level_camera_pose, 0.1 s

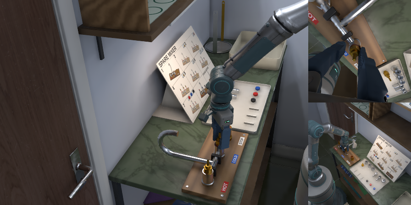R 167 833 1013, -1 100 7, -28 -7 96, 38. Base. Camera 924, -4 55 84, 100 8 0
R542708503499600507472493596038 B500500500

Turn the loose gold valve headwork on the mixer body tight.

R542708504499600507471493595038
